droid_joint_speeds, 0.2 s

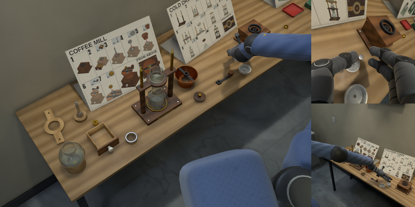R joints 99 75 -134 84 -27 -40 -153, 763 -945 860, 46 -63 -62, -54 -75 37, 24, tips 0 -24 176, 15 23 177, -15 23 178. Torso joints 752. Base. Camera 51 143 2059, 47 -36 -81, -61 -79 0

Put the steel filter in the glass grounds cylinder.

[-0.13, -0.01, 0.13, -0.07, 0.03, 0.03, -0.05, 0.91, 0.000, 0.040, -0.017, 0.000, -0.025, -0.013, 0.000, -0.029, -0.010, -0.004, 0.000, 0.000, 0.00]
